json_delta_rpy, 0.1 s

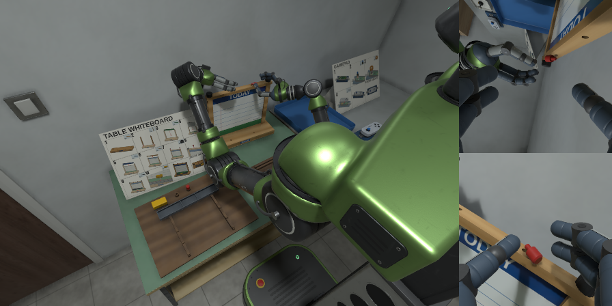R 698 -144 336, 97 25 1, 21 -83 52, 30, tips 0 -24 145, 12 23 146, -12 23 146. L 709 19 371, -5 -89 -45, 99 1 -14, 73, tips 0 45 146, 12 -44 147, -12 -45 147. Base. Camera -41 460 874, 58 -35 -73, -51 -86 1

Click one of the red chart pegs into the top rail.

{"right": {"position": {"x": 0.8, "y": -3.0, "z": -2.4}, "rotation": {"roll": -1.7, "pitch": -0.8, "yaw": 3.1}}}
